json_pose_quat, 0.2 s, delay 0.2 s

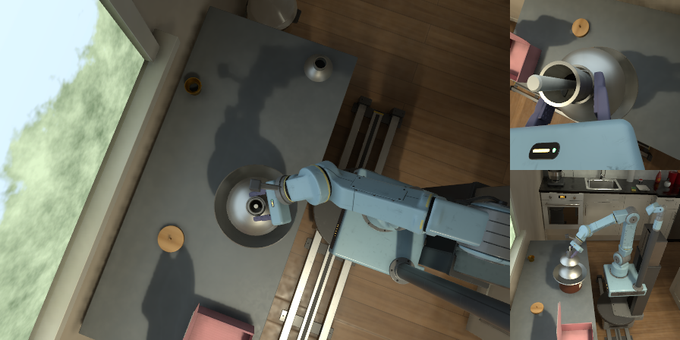R 499 122 1082, 65 38 -66, 50 -87 0, 50. Base. Camera 492 143 1950, 3 -10 -99, -94 -33 0
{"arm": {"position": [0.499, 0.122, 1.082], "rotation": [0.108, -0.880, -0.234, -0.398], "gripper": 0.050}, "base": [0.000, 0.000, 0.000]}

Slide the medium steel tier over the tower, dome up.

{"arm": {"position": [0.499, 0.122, 1.045], "rotation": [0.109, -0.880, -0.234, -0.398], "gripper": 0.041}}
